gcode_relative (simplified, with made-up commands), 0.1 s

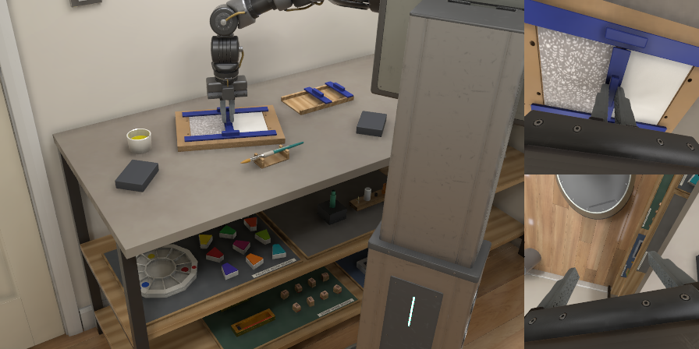R 314 42 945, 0 0 -100, 0 100 0, 110. L 239 680 841, 0 0 -100, 61 -80 0, 11. Base. Camera -1079 -151 1661, 73 40 -55, 48 -88 0

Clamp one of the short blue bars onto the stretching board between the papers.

T2 G91 G1 X0.9 Y0.2 Z-1.7 A0.0 B0.0 C0.0 S0.0
